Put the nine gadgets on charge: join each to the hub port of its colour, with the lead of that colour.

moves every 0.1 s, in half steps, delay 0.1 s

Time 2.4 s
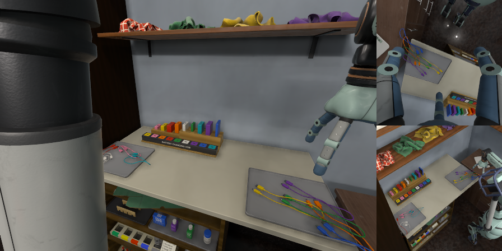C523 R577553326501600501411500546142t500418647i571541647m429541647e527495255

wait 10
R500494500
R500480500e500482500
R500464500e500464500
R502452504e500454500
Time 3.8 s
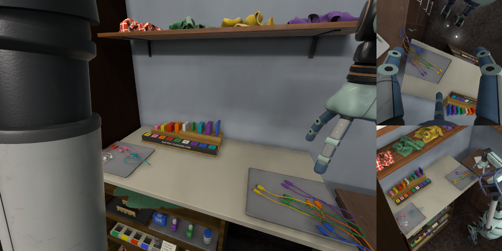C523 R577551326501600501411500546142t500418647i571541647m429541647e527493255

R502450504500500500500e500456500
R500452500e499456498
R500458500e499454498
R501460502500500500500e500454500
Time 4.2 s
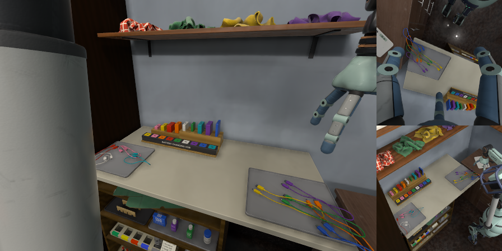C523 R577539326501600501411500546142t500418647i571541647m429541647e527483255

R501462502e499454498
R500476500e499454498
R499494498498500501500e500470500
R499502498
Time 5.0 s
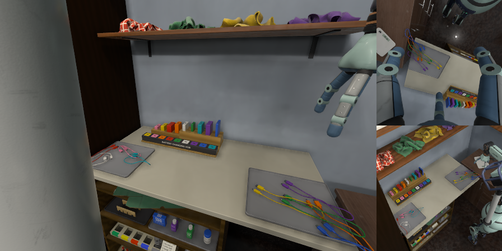C523 R577532326501600500411500546142t500418647i571541647m429541647e527472255

B500501500
B501504500
B501507501
B501510501
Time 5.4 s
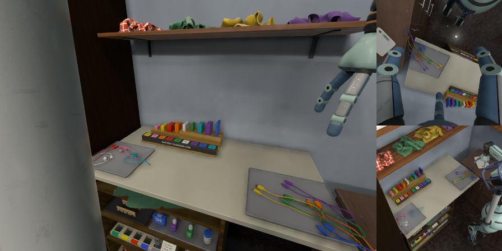C523 R577532326500600501411500546142t500418647i571541647m429541647e527472255

B501512501
B502515502
B502518502
B503520502
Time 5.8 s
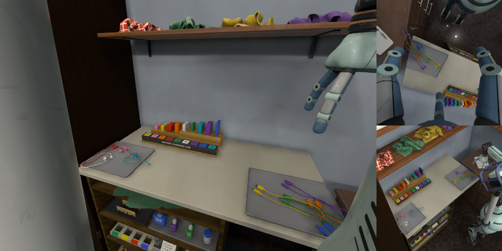C523 R572532329500600501411500546142t500418647i571541647m429541647e522472258

B503523502
B503525503
B503527503
B503529503
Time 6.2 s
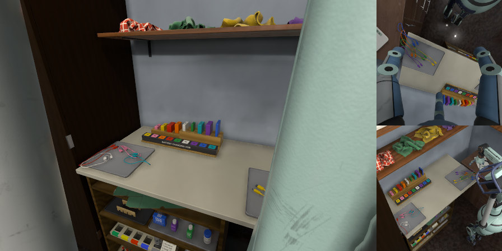C523 R563532336500600501411500545142t500418647i571541647m429541647e514472264

B504531503
B504532503
B504535504
B504536504
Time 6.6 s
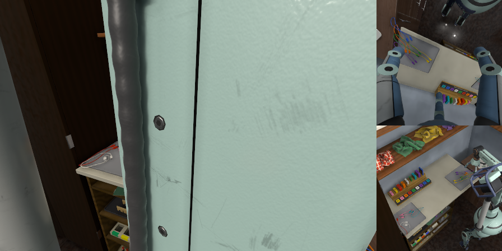C523 R551532343501600501410500544142t500418647i571541647m429541647e503472271

B504537504
B505538504
B505539504
B505539504
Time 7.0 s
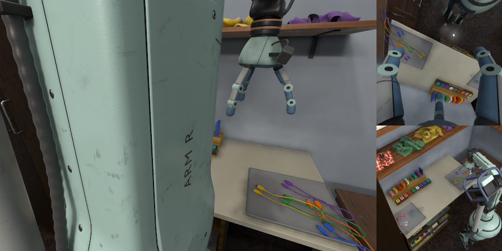C523 R536532353501600501410500543142t500418647i571541647m429541647e489472280

B504538504
B504539504
B505540504
B505539504
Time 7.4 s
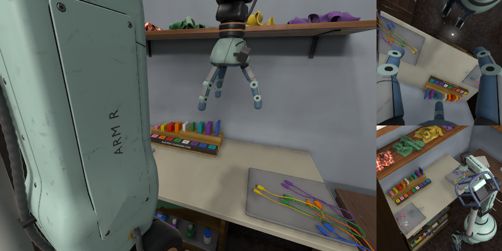C523 R521532363500600501409500542142t500418647i571541647m429541647e474472289

B505538504
B504538504
B504536504
B504535504
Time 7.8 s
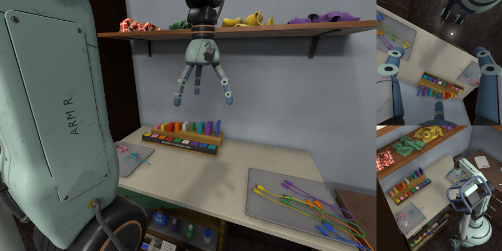C523 R505532373500600501409500541142t500418647i571541647m429541647e460472298

B504534504
B504533503
B504531503
B503529503
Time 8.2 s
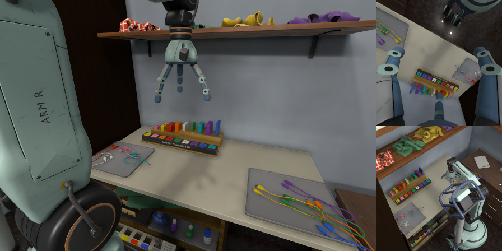C523 R491532381501600501408500540142t500418647i571541647m429541647e447472306

B503527503
B503524503
B503522502
B503520502
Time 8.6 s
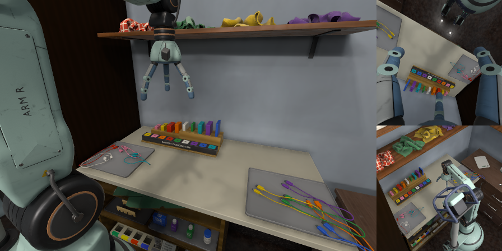C523 R480532387501600501408500539142t500418647i571541647m429541647e436472312

B502518502
B501515502
B501512501
B501509501
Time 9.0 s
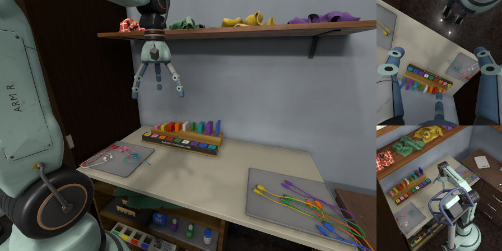C523 R473532392501600500408500538142t500418647i571541647m429541647e429472316

B501506501
B501503500
hold
hold
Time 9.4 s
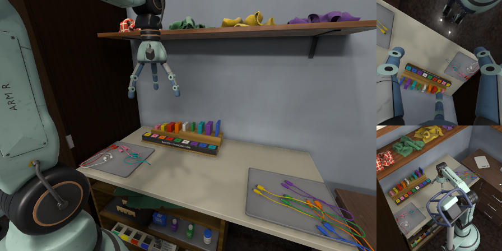C523 R470532393501600501408500538142t500418647i571541647m429541647e427472318

hold
hold
hold
E494500
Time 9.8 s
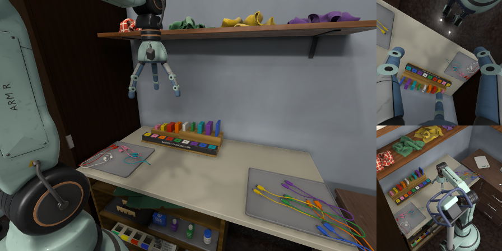C523 R470532393501600501408500538142t500418647i571541647m429541647e427472318

E478502
E461503
E457504
hold
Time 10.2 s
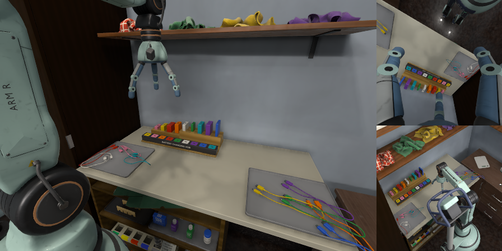C523 R470532393501600501408500538142t500418647i571541647m429541647e427472318

hold
hold
hold
hold
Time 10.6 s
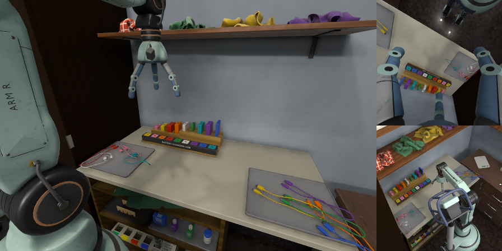C523 R470532393501600501408500538142t500418647i571541647m429541647e427472318

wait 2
R494506506500504500500t500508500i493496500m507496500
R487512513498508501500t500512500i490494500m510494500
R478518522497514502500t500511500i490495500m510495500
R472524531497520502500t500508499i491495499m509495499
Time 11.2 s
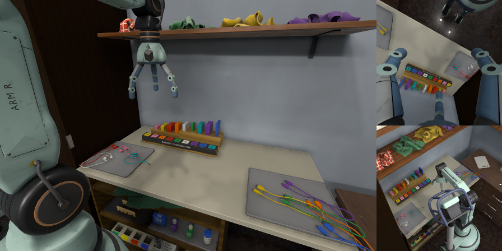C523 R469533394500600500409500541133t500425647i564537647m436537647e427472318

R462534542495526503500t500506500i491495500m509495500
R452542552494534501500t500505500i491494500m509494500
R444552562493540500500t500506500i490494500m510494500
R437556566493546500500t500507500i490494500m510494500
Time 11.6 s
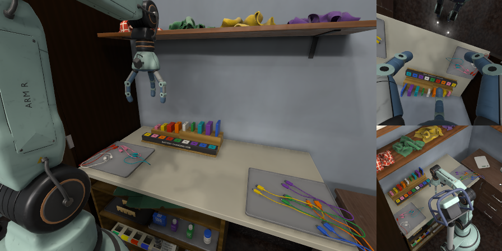C523 R461540403499600496419501558110t500435647i553531647m447531647e431473325

R436556569493548500500t500508500i490494500m510494500
R436556569493550497500t500508500i490494499m510494499
R435560570494554494500t500508500i490494495m510494495
R435558570499554494500t500508500i490494490m511494490
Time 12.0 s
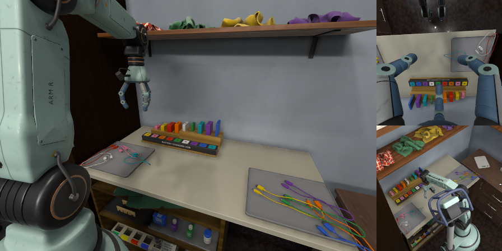C523 R447553418498600490445507583085t500444647i541524647m459524647e433476340

R435558570499554494500t500509500i489494487m511494487
R436556569500556493500t500511495i490495491m510495491
R436558569502558492500t500512491i490495495m509495495
R435558570503558493500t500512488i491495498m509495498
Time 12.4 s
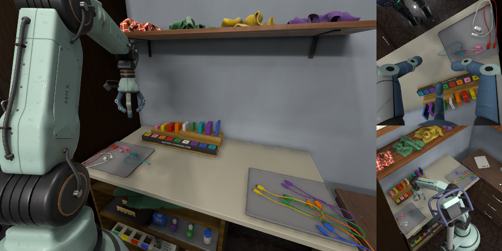C523 R433565433499599489484511598056t500455646i528516634m473516634e431482356

R435558570505560492500t500513490i495497499m505497499
R435558570506560494500i495497500m505497500
R436558569507560496500t500507498
R440556567509560495500t500505500
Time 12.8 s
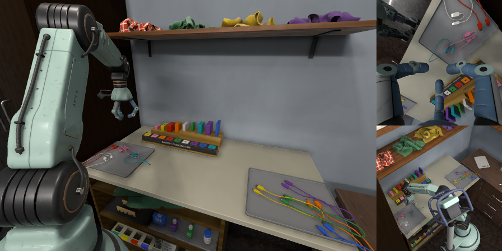C523 R418578448500600491528509595034t500471633i520512633m480512633e425491371

R444552562510556497500t500505500
R450546556511552498500t500506500
R460538545509542499500t500504499i497498498m503498498
R470528535507532500500t500503500i500499500m500499500
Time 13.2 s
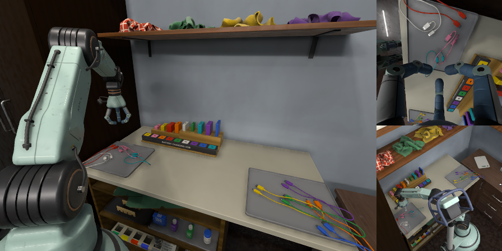C523 R405590462500600496566503575026t500478633i517510633m482510633e419502383

R478520525504524500500t500502499i496497498m504497498
R486514515503516501500t500500501i501501501m499501501
R494506509503508501500
hold
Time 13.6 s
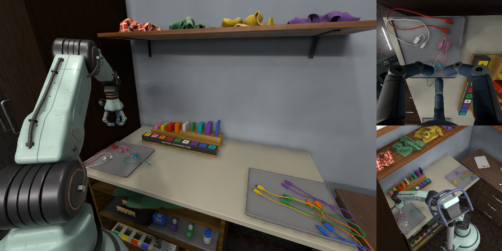C523 R400595468500600499579500562020t500481632i515509632m485508632e416507387

hold
hold
hold
R498510501500510500500
R497522502500522500500
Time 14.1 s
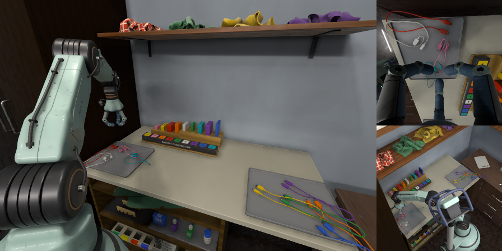C523 R400595468500600500579500561024t500480633i517510633m483510633e416507387

R495538503500540500500
R492550502500554500500
R490562503500564500500
R489566505502570499500
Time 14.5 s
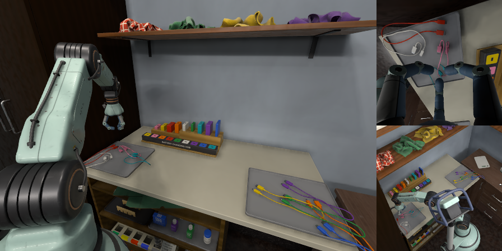C523 R399602469500600500593500536024t500480633i517510633m483510633e415510389

R489564505502568499500
R490554503500560500500
R494542501500546500500
R496528500502528499500
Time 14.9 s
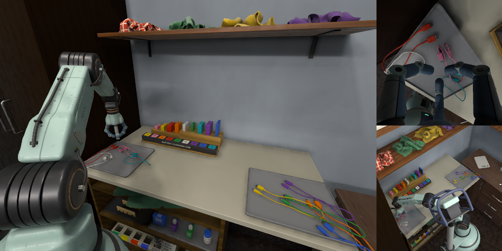C523 R396616470500600500599500487024t500480633i517510633m483510633e413516394

R497512499502514499500
R500502500500504500500
hold
hold
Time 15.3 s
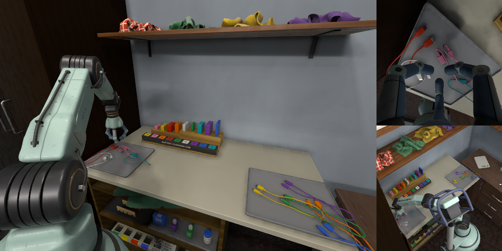C523 R396620470500600500596500473024t500480633i517510633m483510633e413518394

hold
R496512500
R489526502
R485542502500498500500
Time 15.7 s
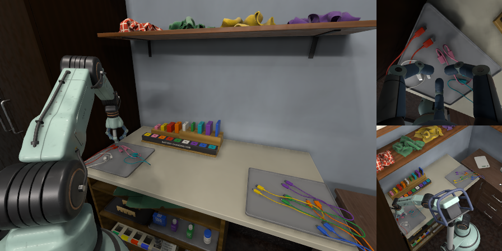C523 R396621470500600500596500474024t500480633i517510633m483510633e413519395

R483550503
R488548503
R495540503
R502530503500502500500
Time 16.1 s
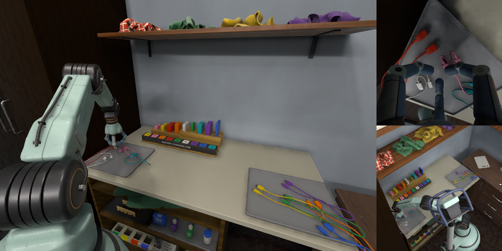C523 R392630471500600500597500475024t500480633i517510633m483510633e410525398

R506520506
R506514506
R506508506
R504504502
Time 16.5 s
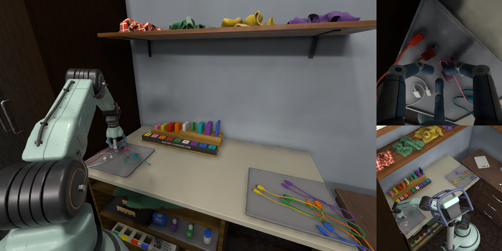C523 R393635472500600500597500474024t500480633i517510633m483510633e410528400

hold
hold
hold
R500502500i501500500
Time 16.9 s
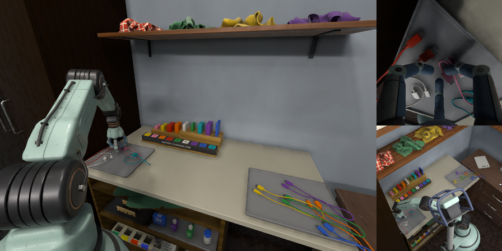C523 R394636472500600500596500474024t500480633i517510633m483510633e411529400

R500504500
R500506500
R500508500t500500499
R500510500i501500500
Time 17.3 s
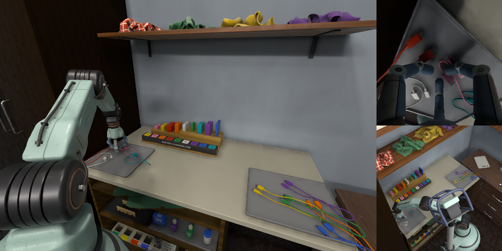C523 R394636472500600500597500474024t500480633i517510632m483510633e411529400

R500500500i501500501
hold
hold
Ri501500501
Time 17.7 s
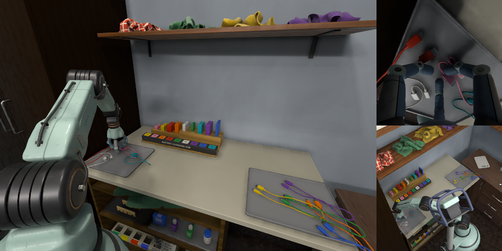C523 R393637472500600500596500474024t500480632i517510632m483510633e411529400

R500500500
hold
hold
Rt500505500i496498500m504497499
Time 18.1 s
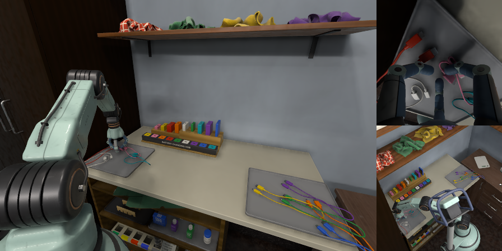C523 R394637472500600500596500474024t500480632i518510633m483510633e411529400

Rm504497500
Ri496498500m504497500
Rt500504500i496498500m504498500
Rt500504500i496498500m505498500
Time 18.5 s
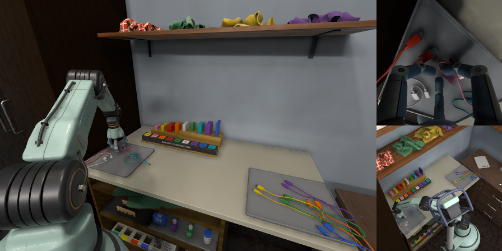C523 R394637472500600500596500474016t500484632i514508633m486508633e411529400

Rt500504500i496498500m505498500
Rt500504501i499500500m501500500
Rt500504500i500500499
Rt500505500
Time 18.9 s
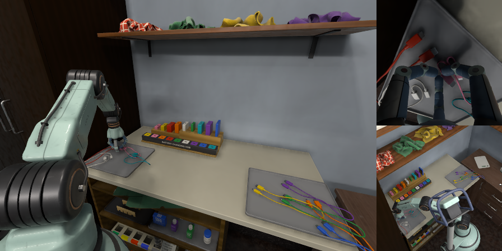C523 R394636472500600500596500474009t500489633i513507634m488506634e411529400

Rt500505500m500500499
Rt500505500
Rt500505500
R500500500t500501500i499500500m501500500
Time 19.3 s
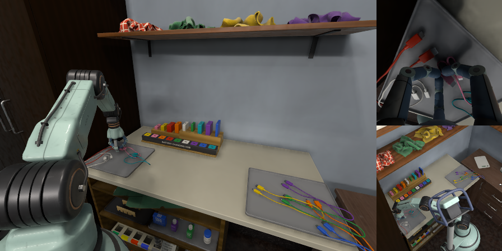C523 R394637472500600500596500474006t500495633i513507633m488506633e411529400

R500498500t500502498i495498498m505497497
R500494500t500504496i492496495m509495494
R500488500t500506495i490495493m511494492
R500480500i491496494m510495493
